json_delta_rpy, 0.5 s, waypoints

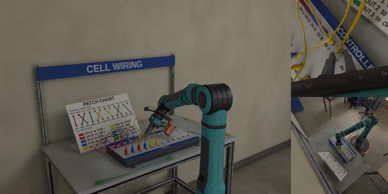R 597 -49 73, 25 49 -84, 89 -45 1, 23. Camera -680 878 694, 79 -57 -24, -59 -81 -2

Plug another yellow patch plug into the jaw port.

{"arm": {"position": {"x": -4.3, "y": -10.6, "z": 22.3}, "rotation": {"roll": 0.1, "pitch": 0.1, "yaw": 0.1}}}
